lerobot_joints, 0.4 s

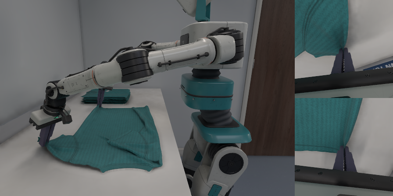R joints 90 39 -114 64 -84 57 -68, 622 -321 33, 21 2 -98, 98 7 21, 3. L joints 80 26 -101 52 92 -44 0, 709 189 36, 43 -22 -87, 46 89 0, 3. Torso joints 379. Base. Camera 295 856 399, 1 -97 -26, -100 -1 1
{"right_j1.pos": 89.6, "right_j2.pos": 38.7, "right_j3.pos": -113.8, "right_j4.pos": 64.5, "right_j5.pos": -84.2, "right_j6.pos": 56.8, "right_j7.pos": -67.9, "right_grip.pos": 3, "left_j1.pos": 80.2, "left_j2.pos": 25.7, "left_j3.pos": -100.5, "left_j4.pos": 52.3, "left_j5.pos": 91.6, "left_j6.pos": -43.9, "left_j7.pos": 0.2, "left_grip.pos": 2, "t1.pos": 378.5, "forward.pos": 0.0, "left.pos": 0.0, "turn_left.pos": 0.0}

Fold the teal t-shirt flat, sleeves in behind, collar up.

{"right_j1.pos": 90.3, "right_j2.pos": 39.3, "right_j3.pos": -113.8, "right_j4.pos": 65.6, "right_j5.pos": -84.4, "right_j6.pos": 57.2, "right_j7.pos": -67.4, "right_grip.pos": 0, "left_j1.pos": 82.2, "left_j2.pos": 28.4, "left_j3.pos": -102.1, "left_j4.pos": 56.8, "left_j5.pos": 92.9, "left_j6.pos": -42.9, "left_j7.pos": -0.3, "left_grip.pos": 1, "t1.pos": 378.9, "forward.pos": -0.1, "left.pos": 0.0, "turn_left.pos": 0.0}
